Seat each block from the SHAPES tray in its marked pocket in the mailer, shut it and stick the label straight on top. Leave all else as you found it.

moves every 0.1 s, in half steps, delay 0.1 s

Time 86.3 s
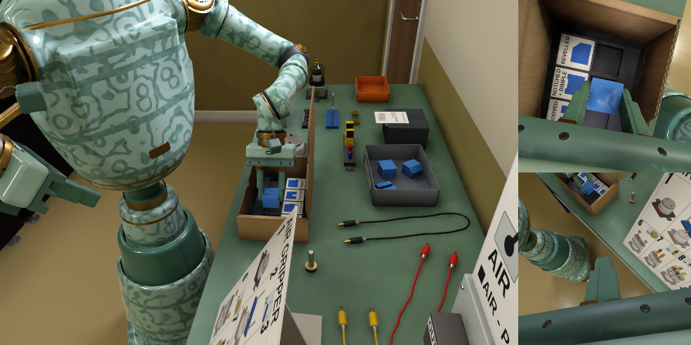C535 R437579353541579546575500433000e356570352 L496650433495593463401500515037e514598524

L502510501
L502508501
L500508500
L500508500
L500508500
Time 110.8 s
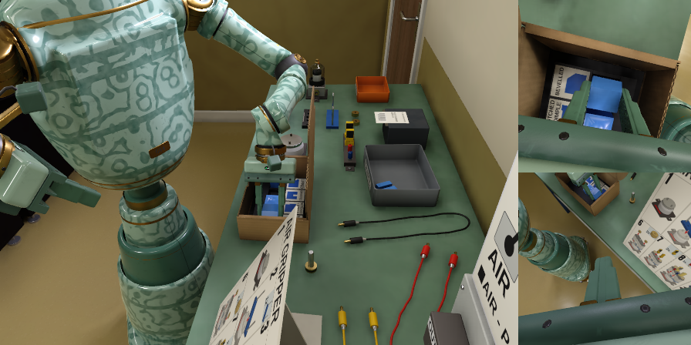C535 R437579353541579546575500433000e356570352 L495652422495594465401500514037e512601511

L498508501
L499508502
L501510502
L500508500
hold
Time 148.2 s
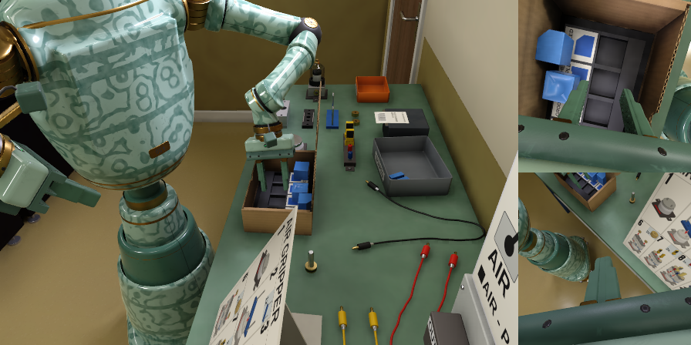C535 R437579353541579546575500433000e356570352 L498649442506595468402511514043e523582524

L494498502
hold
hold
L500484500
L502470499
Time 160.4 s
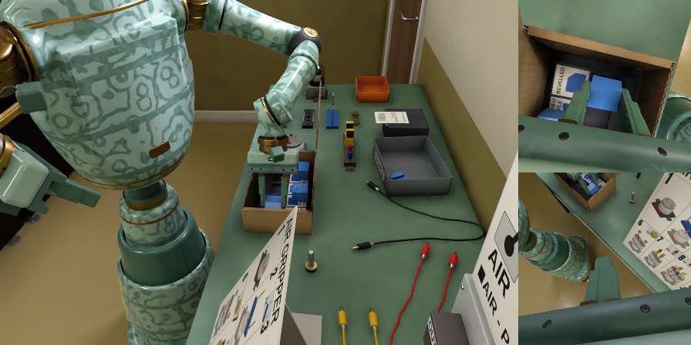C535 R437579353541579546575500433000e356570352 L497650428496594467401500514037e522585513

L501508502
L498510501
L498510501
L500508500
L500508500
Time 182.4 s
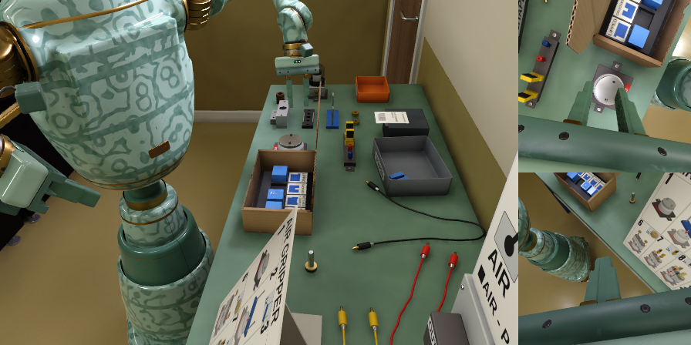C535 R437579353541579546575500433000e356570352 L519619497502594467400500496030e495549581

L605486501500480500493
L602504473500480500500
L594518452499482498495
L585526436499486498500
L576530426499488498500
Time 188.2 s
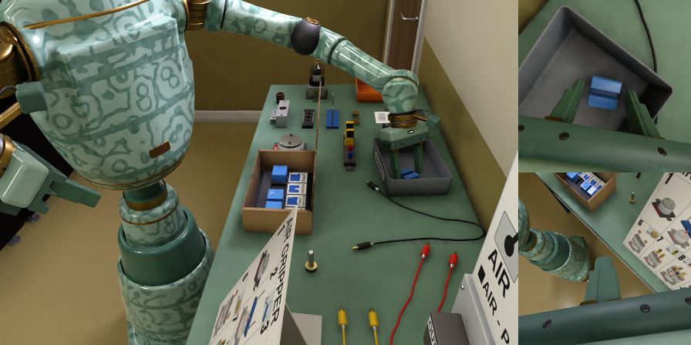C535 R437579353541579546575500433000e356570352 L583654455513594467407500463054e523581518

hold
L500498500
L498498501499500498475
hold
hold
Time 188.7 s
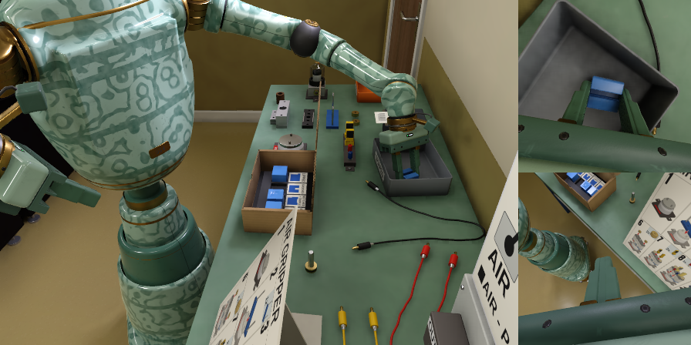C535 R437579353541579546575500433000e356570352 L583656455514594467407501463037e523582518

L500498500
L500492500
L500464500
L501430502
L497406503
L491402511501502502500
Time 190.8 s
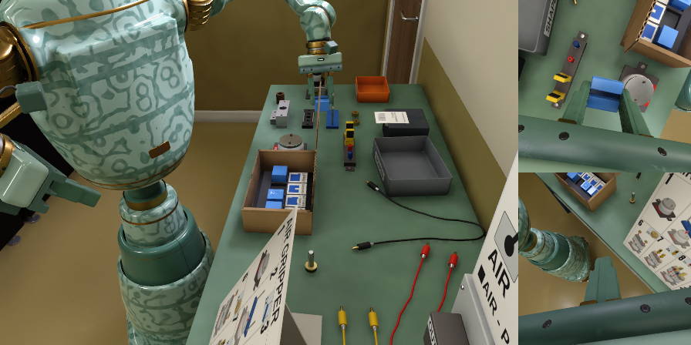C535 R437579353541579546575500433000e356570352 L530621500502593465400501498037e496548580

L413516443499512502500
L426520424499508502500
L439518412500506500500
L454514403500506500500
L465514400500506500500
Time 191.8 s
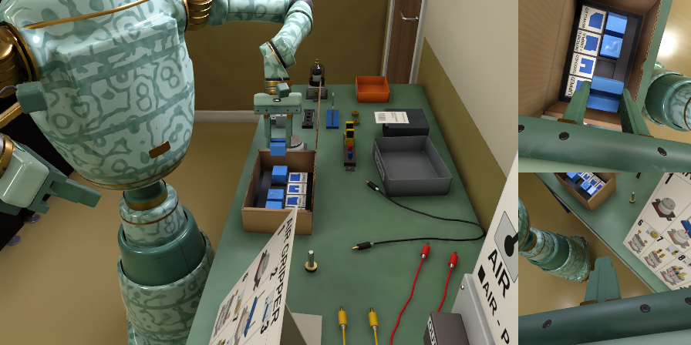C535 R437579353541579546575500433000e356570352 L501631457496594465401500512037e520572546

L495566485
L500566500
L499558504
L499536502
hold
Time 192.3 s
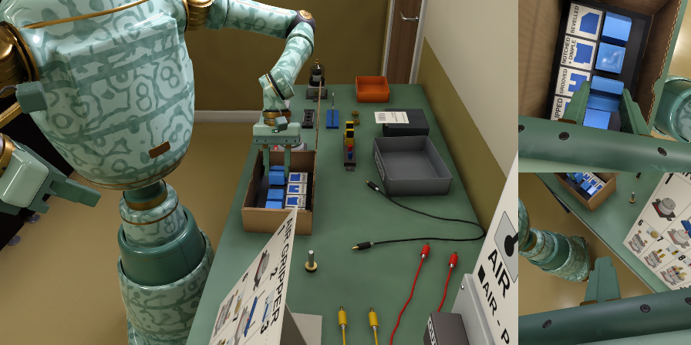C535 R437579353541579546575500433000e356570352 L500647452496594465401500513037e520581539

hold
hold
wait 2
L501504502
L502508501
L502510501
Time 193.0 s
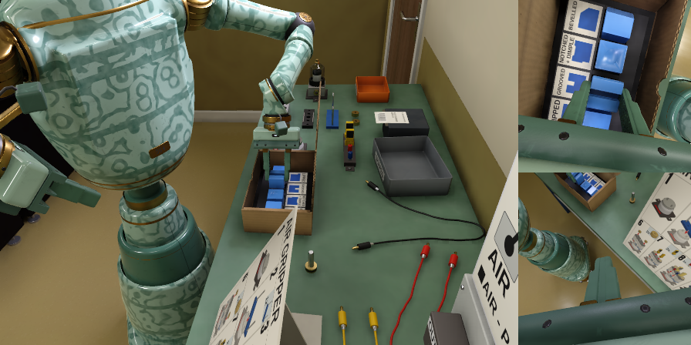C535 R437579353541579546575500433000e356570352 L500649452496594465401500513037e520582539

L501510502
L499510502
L498510501
L500510500
L500510500
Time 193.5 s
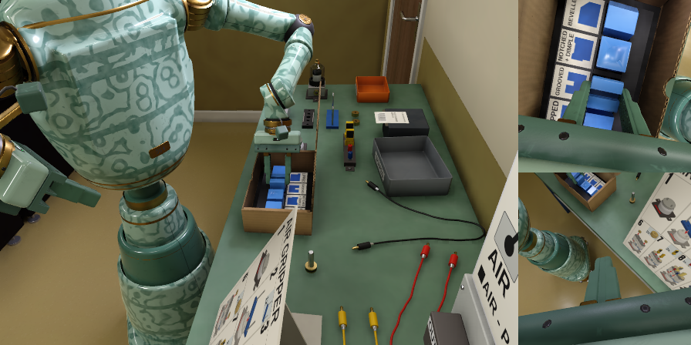C535 R437579353541579546575500433000e356570352 L500652452496594465401500513037e519583539

L501508502
L499508502
L498508501
L500506500
L500502500
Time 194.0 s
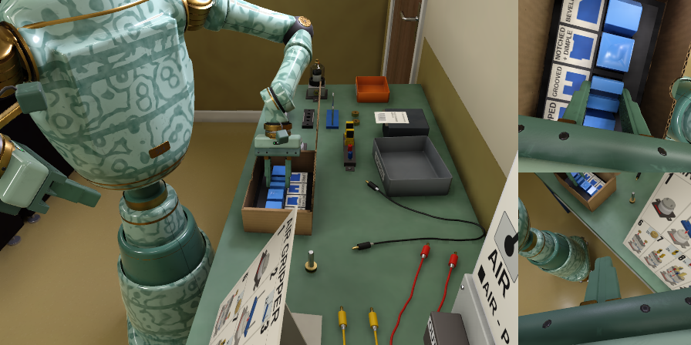C535 R437579353541579546575500433000e356570352 L500655452496594465401500513037e519584539

L500498500
hold
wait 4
L500500500500500500517
hold
hold
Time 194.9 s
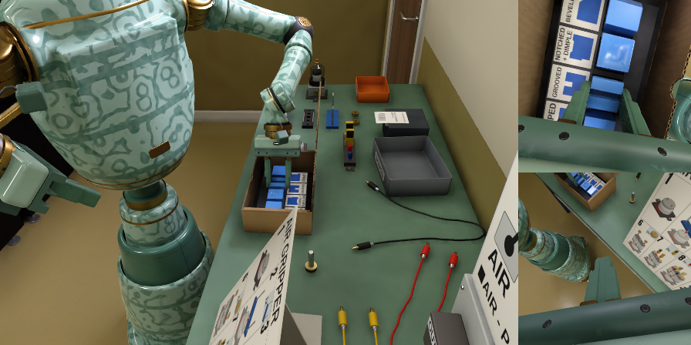C535 R437579353541579546575500433000e356570352 L500655452496594465401500513039e519584539

hold
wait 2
L499486502
L499454502
L498422499498502501500
L493402490498508501500
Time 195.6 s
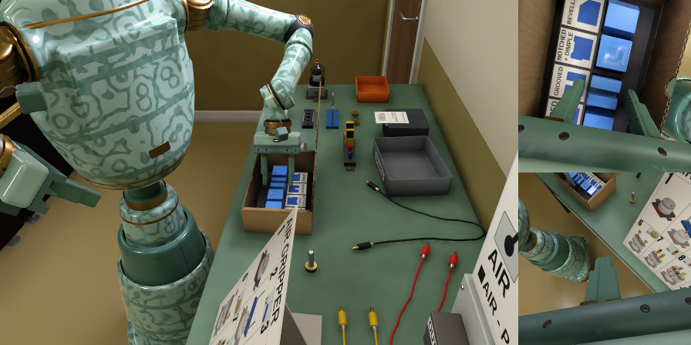C535 R437579353541579546575500433000e356570352 L500651452496594465401501513054e519583539

L485396479497516503495
L475406466495526504500
L468420456493534504494
L464426452491538505500
L466428452491538505497
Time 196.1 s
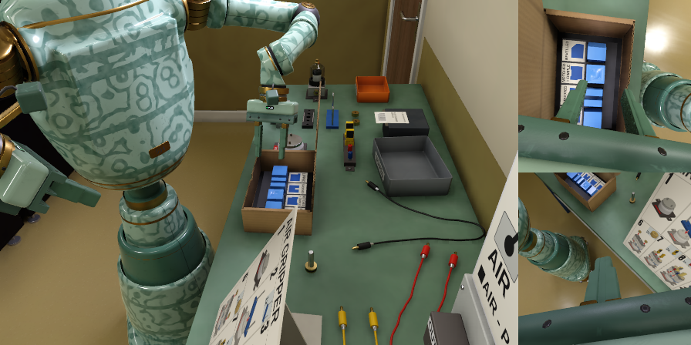C535 R437579353541579546575500433000e356570352 L495626445487592462405499530046e523574534

L464428452491538505500
L464428452491538505497
L465430454489536505500
L470442463491530505500
L483466480
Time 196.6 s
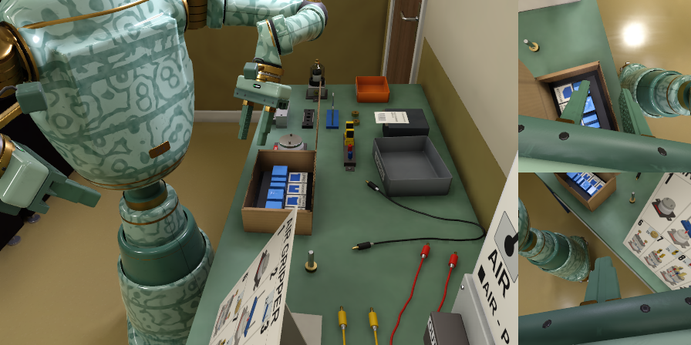C535 R437579353541579546575500433000e356570352 L486607432470588462421499561040e526569520

hold
hold
hold
L500500500500502500500
hold
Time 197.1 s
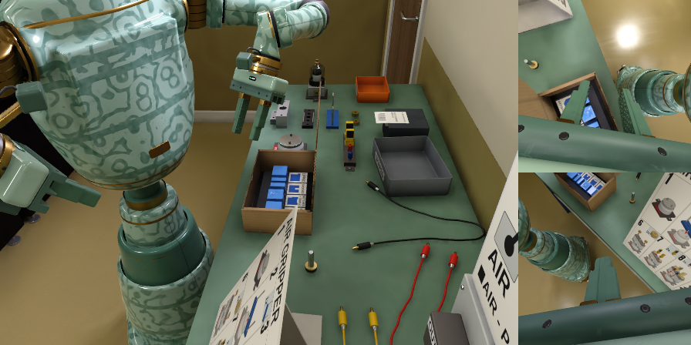C535 R437579353541579546575500433000e356570352 L484603430467586462425500566040e527568517

B500500505
B499500516
B499499530
B498499543
B498498554
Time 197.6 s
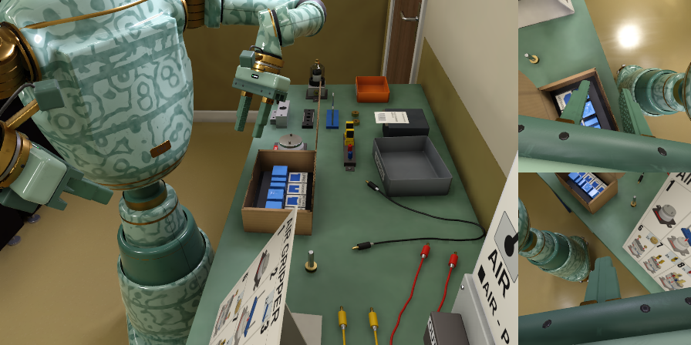C535 R443579355539579548578500437000e361570350 L486603433468587461423500564040e525568522

B497498563
B497498570
B497498575
B497498576
B497498575
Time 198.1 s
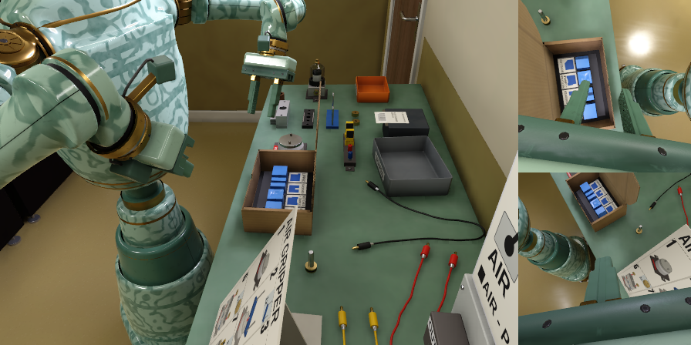C535 R469579369526579556590500457000e391570344 L493603455478587455410500544040e510568551

B497498572
B497498565
B498498557
B498499546
B499499533
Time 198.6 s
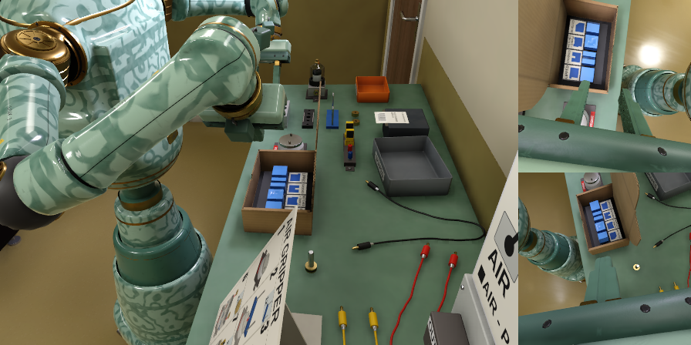C535 R493579390512579560598500481000e424570347 L494603479490586451402500520040e487568576

B499499519
hold
hold
hold
hold
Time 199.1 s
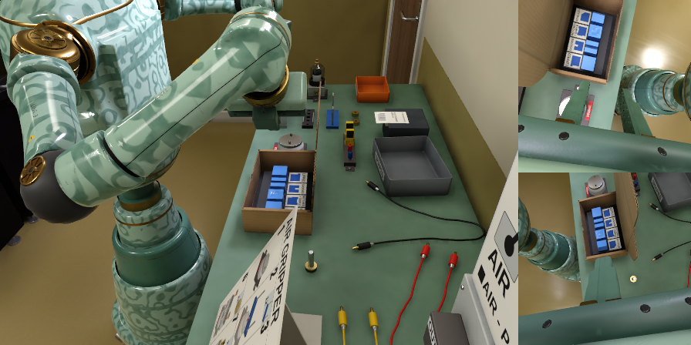C535 R499579396508579561599500488000e432570349 L494603485493587450401500513040e480568581

hold
R500508500e496498495 L500508500e502510499
R500524500e493502490 L500524500e504528501
R502540499e492516488 L500540500e506544500
R502548499e495528489 L500548500e507550502
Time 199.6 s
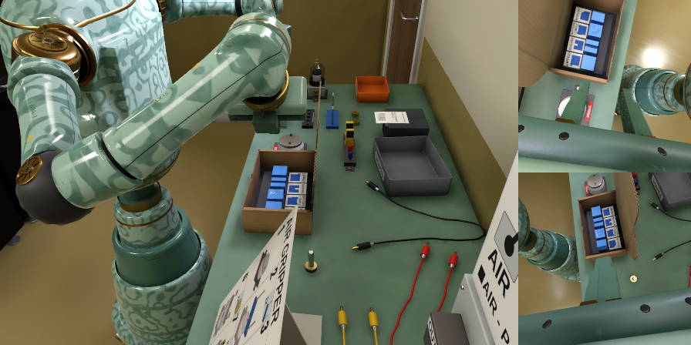C535 R499582396508579561599500487000e431570347 L494606485493587450401500513040e480571581

R500548500e495532491 L500548500e507550502
R496540501e497532490 L498542501e509546501
R496524499e500526492 L498526501e509538501
Re501510496 L498508501
L498498501
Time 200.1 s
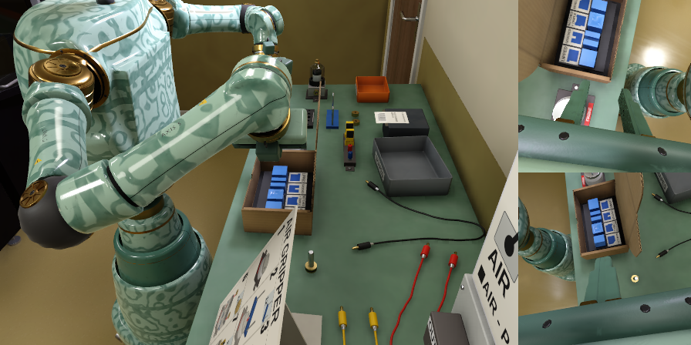C535 R499593396508579561599500487000e430578345 L494617485493587450401500513040e482583582

hold
hold
hold
R531498518 L526478496490500503500
R561494534 L552452492483500507500
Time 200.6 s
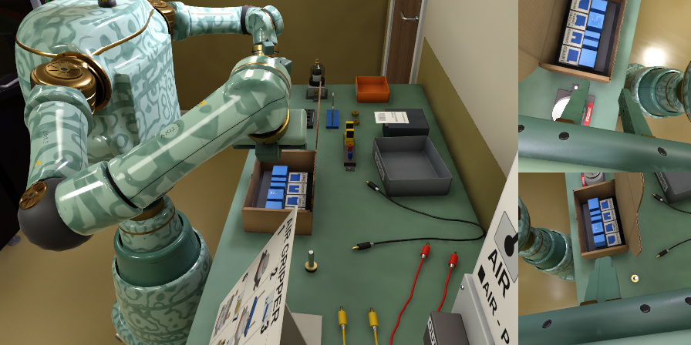C535 R499593396508579561599500487000e430578345 L494617485493587450401500513040e483583582

R581494544 L574440490478500509500
R587496546 L585442484476500510496
R587494551 L594458478478498509500
R585494558 L597480474483498507500
R570496572 L589502477489500504500
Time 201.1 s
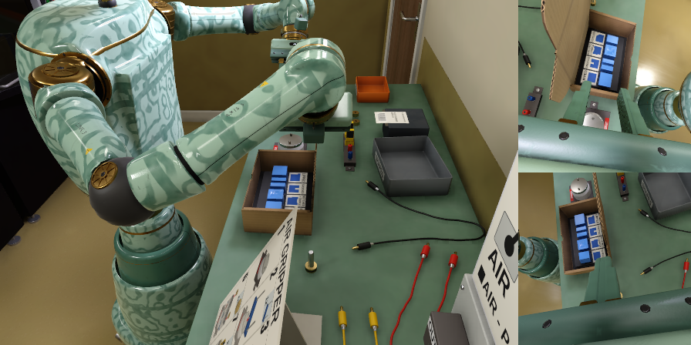C535 R518592406507579561599501488000e451577356 L513604482487575435401495513036e486582577

R551500585 L571512480492500500500
R527504594 L538510488496498499500
R508504602 L511504496499498498497
R499506605 L500500500499498498497
R497506599500502500500e529522546 L498500501
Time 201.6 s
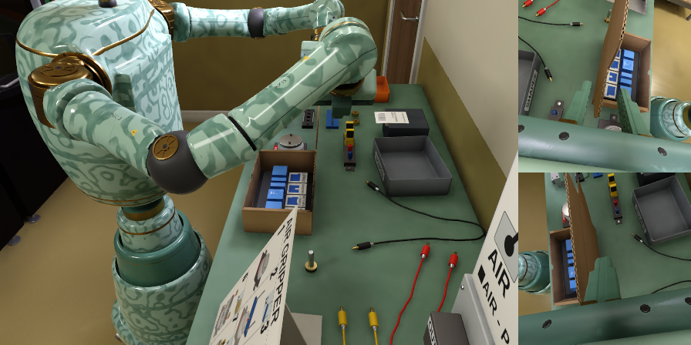C535 R530592429507579561599500488000e465577370 L529605478485570431401493514033e490583568

R499506590
R497504578
R497502545
hold
hold
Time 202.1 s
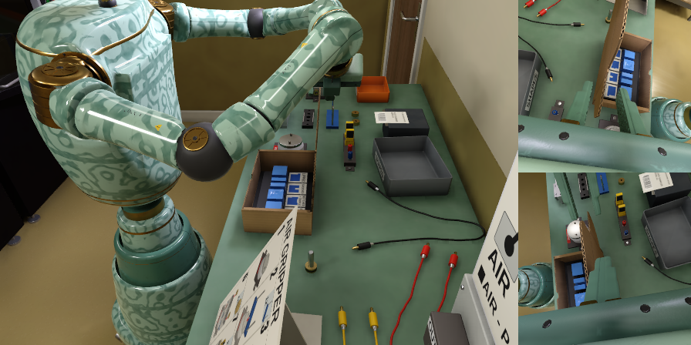C535 R530594451508579561599501487000e471580380 L529605478486570430401494513033e490583569

R498500499
hold
hold
R500498500
L497508490
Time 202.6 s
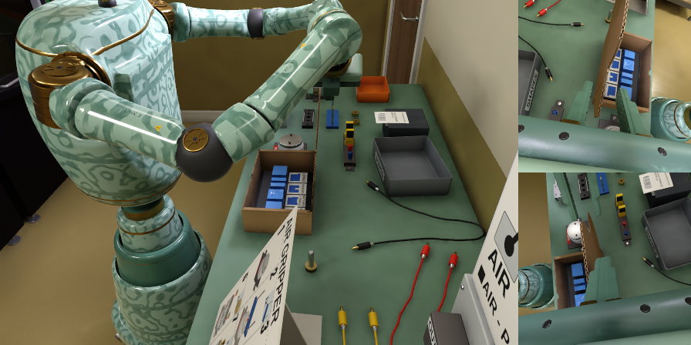C535 R530594450508579561599500487000e471580380 L528605478486570430401494513033e490583569

L494524475
L490540459
L489548451
L490546453499500498493
L490538461
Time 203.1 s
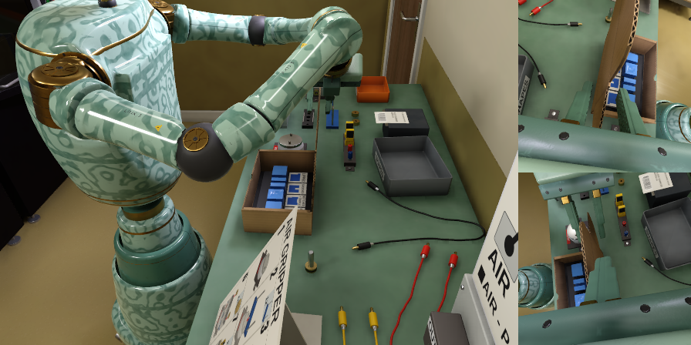C535 R530594450508579561599500487000e471580380 L527614469486570430401493513033e491587564

R494498502 L492524473499500498490
R486498502 L496512489
R476498503 L498502499500500500482
R466494504 L498498501
R458496505
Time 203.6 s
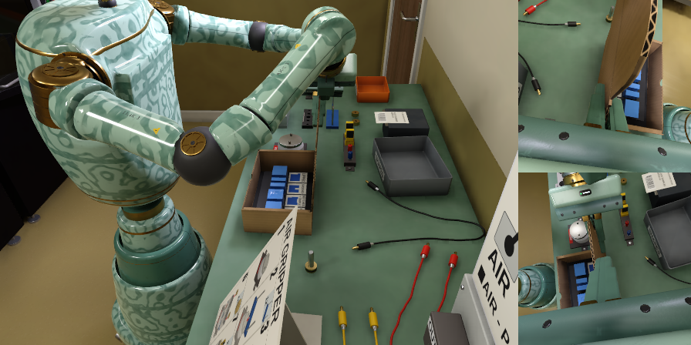C535 R527594451508579561599500487000e470581379 L526619464487570430401494514002e491591560

R450504507
R448516508
R448528508
R458540505
R468550504
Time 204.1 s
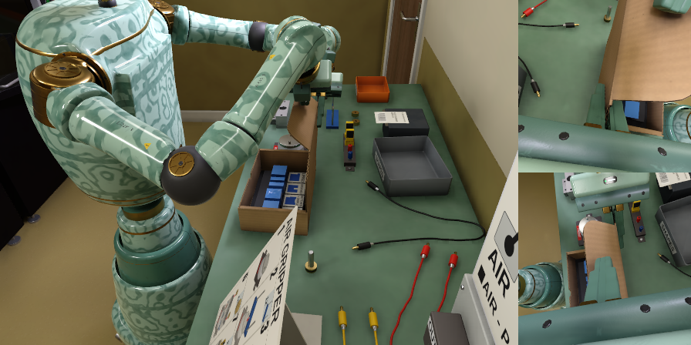C535 R515598452510579561599499486000e466586374 L525619464486570430401496516002e491591560

R480550502
R490544501e487530500
R498536501
R500532500499500502500
R498518501
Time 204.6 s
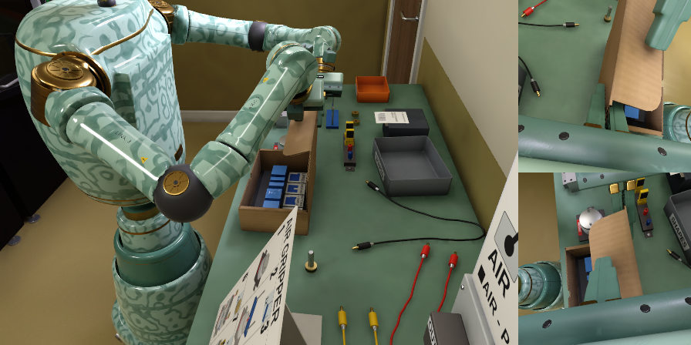C535 R513607453509578561599499486000e462593372 L525619464486570430401496515002e491591560

R494496502
R496468501
R504446501
R516438485
R529444458
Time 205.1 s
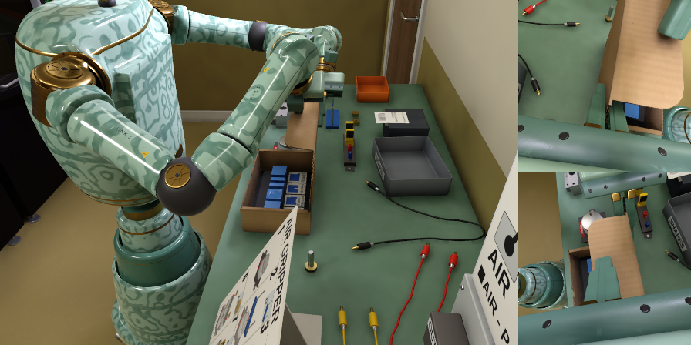C535 R513600453508579561599500486000e464590372 L526619464486570430401494514002e491591560

R533462431
R530486413499500502500
R523506405499500502510 L500498500
R519518404497500503500
R517524405497500503515
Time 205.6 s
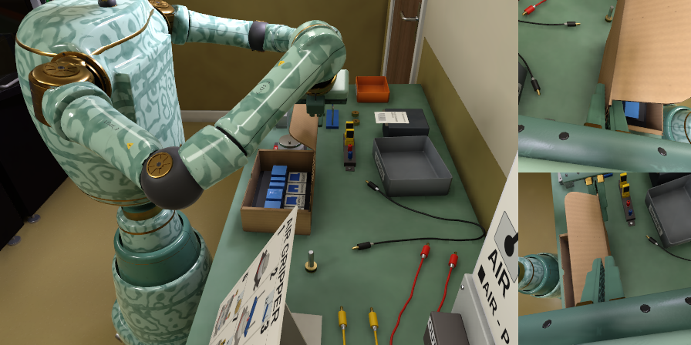C535 R521595432507579561599501486010e461582366 L526619464486570430401494514002e491591560

R517524405497500503500e478494477
R517526405497500503510e485496484
R517526405497500503500
R519538413497500503510
R521554425497500503500
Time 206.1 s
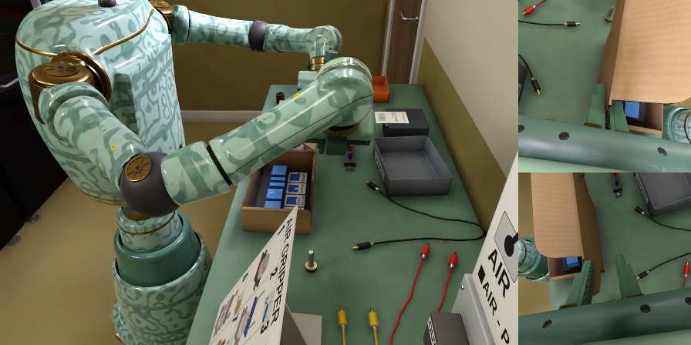C535 R526602406504581559599504487038e456580361 L526619464486570430401494514002e491591560

R514570452496500501510
R500576487
R484560509
R471528513
R465502515500500500500
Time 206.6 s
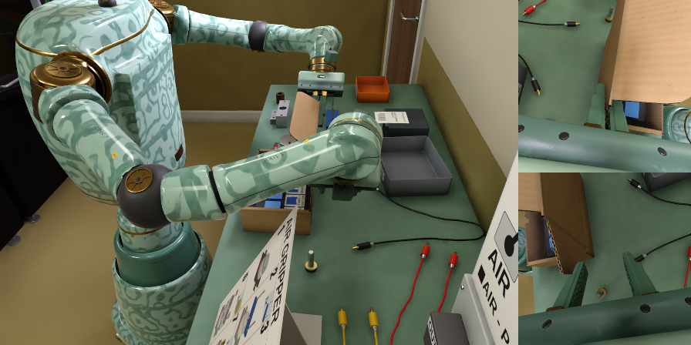C535 R526619399504582558599505487048e454584360 L526619464486570430401494514002e491591560

R466496519504500501500
R470498524508500500500
R473498527510500499500
R476498532513500500503
R483498539515502500500
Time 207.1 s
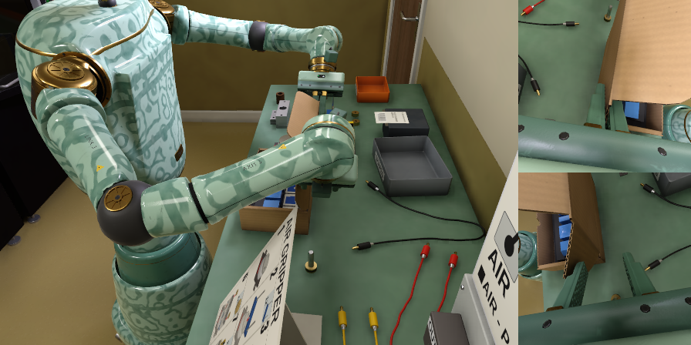C535 R518619404504579562599505487048e447588356 L526619465485570431401494515002e491590560

R488498541514502498500
R494498542514500498500
R500500540514500498500
R502500539512500498500
R502500533510502499495
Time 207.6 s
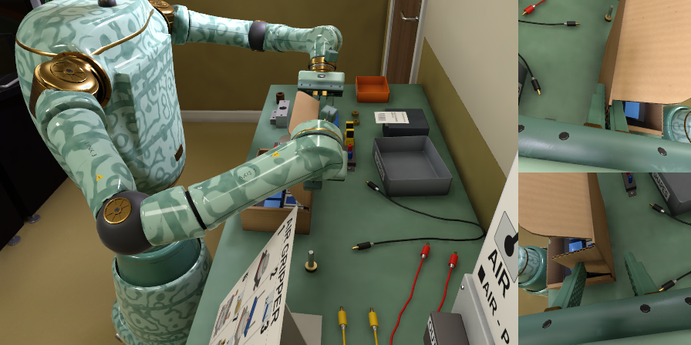C535 R516619414505571571599505487051e445593356 L526619465486570430401494514002e491590560

R499498525510502499500
R497498518506502498483
R497500509502500499500
hold
hold
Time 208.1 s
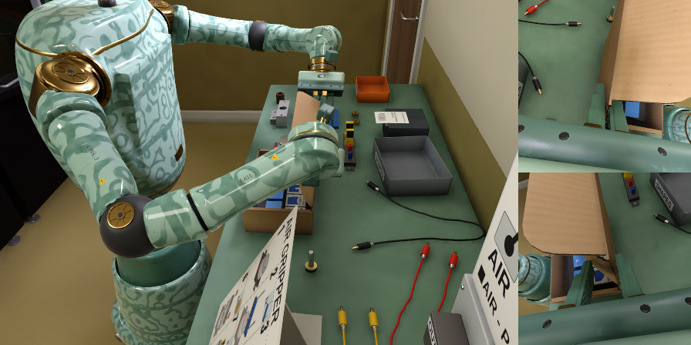C535 R516619419506567574599506487030e445596357 L526619465487570430401495513002e491591560

R501500502502500499492
hold
R498500501500500500497
hold
R498496486495500497500
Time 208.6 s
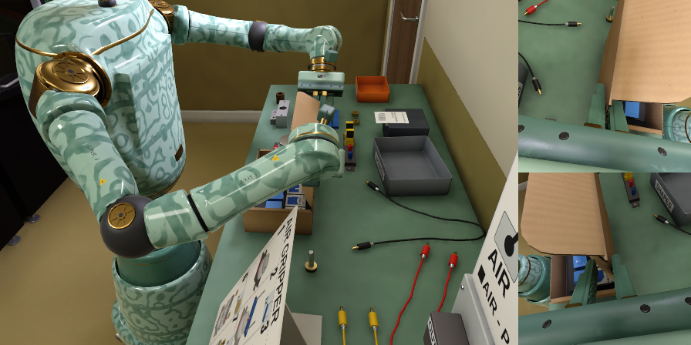C535 R516619419506567574599506487021e445596357 L526619464487570430401495513002e491591560

R497496484
hold
R499498496498500501500
hold
hold
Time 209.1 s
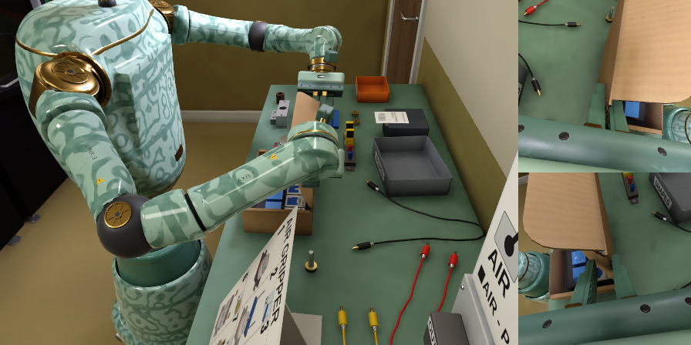C535 R516618417506568573599504487020e445595357 L526619464487570430401494513002e491591560

R496494474493500496500
R492488448484498488511 L497496503
R487476443485496471500
R485466459493494456504
R484458482502494445500
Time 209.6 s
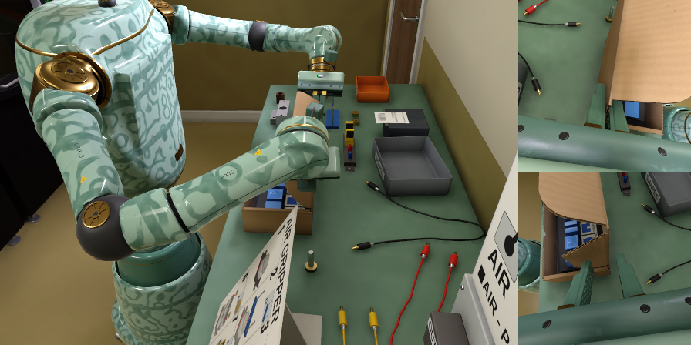C535 R514615407516573567599489489035e440591352 L526619464487570430401494513002e491591560

R482454501511492440500
R480452510515490439500
R481450512515490439500
R485452519515492441500
R491460526515492445497
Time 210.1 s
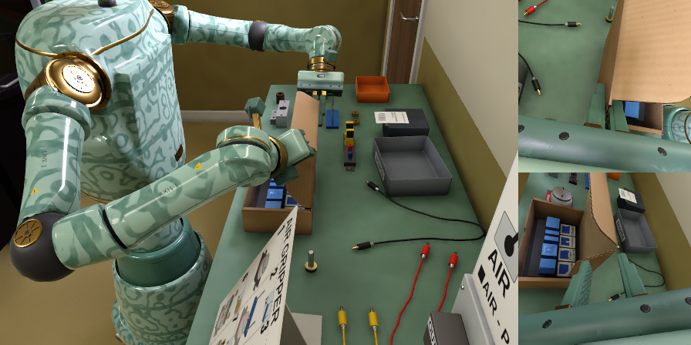C535 R510603408545549575579439493035e420592345 L526619464487570430401495513002e491591560

R505484538510494465497
R522506550
R530516556
R528516550
R516510531
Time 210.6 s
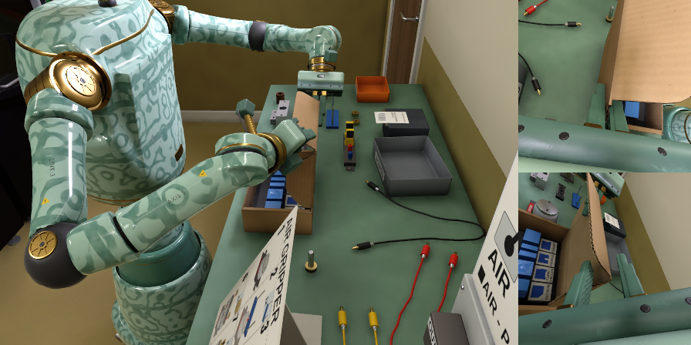C535 R514602420551535579565425492032e421599348 L526619464487570430401494513002e491591560

R503504510500502500468
hold
R498500499500500500500
hold
hold
L500496500500500500500
